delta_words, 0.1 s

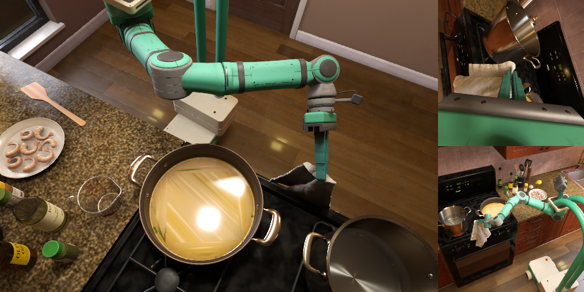R 295 652 270, 5 53 -85, -62 -64 -44, 5. Camera 1900, 2 88 48, 100 -2 0

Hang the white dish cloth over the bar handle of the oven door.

R right 0 tipaway 0 close 5
